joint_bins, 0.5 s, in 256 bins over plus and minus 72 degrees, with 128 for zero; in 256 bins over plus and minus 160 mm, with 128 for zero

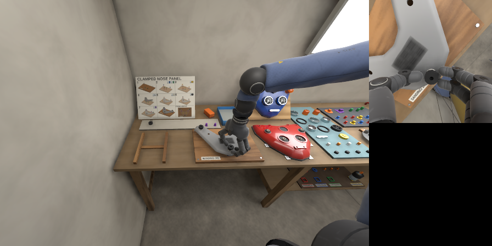R joints 128 56 -130 136 -71 8 -41, 532 -325 71, 0 0 -100, -90 -43 0, 31, tips 0 -27 159, 15 26 160, -15 26 160. Torso joints 624. Base. Camera 139 -22 600, 76 -13 -64, -17 -99 0

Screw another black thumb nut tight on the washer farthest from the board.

130 127 126 128 130 128 37 52 128 128 128 128 128 128 128 128 128 127 128 128 128
